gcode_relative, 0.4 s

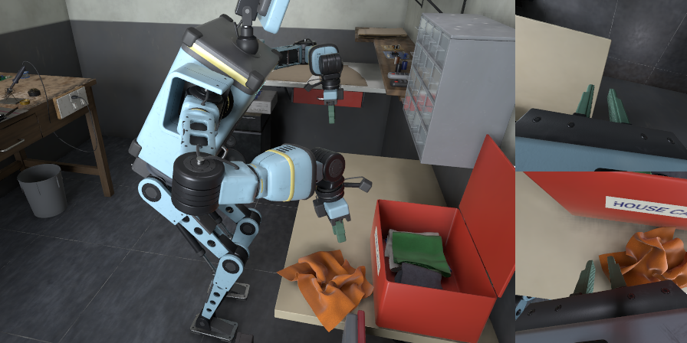R 464 -352 62, 26 6 -96, 35 -94 4, 24. L 407 247 144, 13 0 -99, 0 100 0, 26. Base. Camera 430 -1146 672, -19 85 -49, 97 22 0

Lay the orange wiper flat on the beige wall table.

T1 G91 G1 X-1.1 Y-0.5 Z-7.1 A0.0 B0.0 C0.5 S24.2
